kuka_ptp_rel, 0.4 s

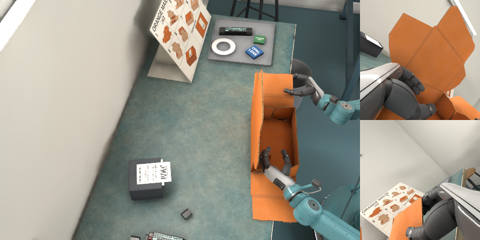R joints 1 15 -34 126 100 67 -21, 485 -213 892, 99 14 1, 14 -99 8, 37, tips 16 21 124, 21 73 126, 4 74 125. L joints 10 23 -10 114 90 -33 17, 495 92 885, 9 -99 -10, -98 -7 -16, 35, tips 21 -24 124, 21 -73 125, 6 -74 125. Torso joints 205. Base. Camera 577 889 2114, 18 -57 -80, -97 -23 -5

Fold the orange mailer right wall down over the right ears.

R: PTP_REL {A1 1.59, A2 4.06, A3 -2.98, A4 -3.56, A5 -13.00, A6 -1.73, A7 -7.97}
R: GRIP(38.4)
R: SET_thumb({thumb_x 0.2, thumb_y -1.2, thumb_z 0.0})
R: SET_index({index_x 1.0, index_y 1.1, index_z -0.4})
L: GRIP(37.5)
